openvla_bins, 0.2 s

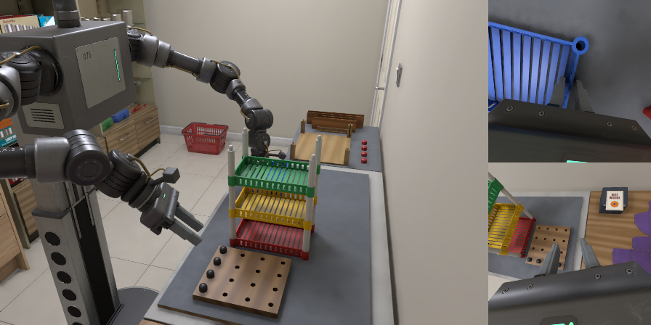R -103 150 796, 71 62 34, 4 44 -90, 38. L 81 103 1468, 15 90 41, -23 44 -87, 19. Base. Camera 781, -1 -90 -45

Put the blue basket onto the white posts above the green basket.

128 128 128 128 128 128 89 128 128 128 128 128 128 0 128 128 128
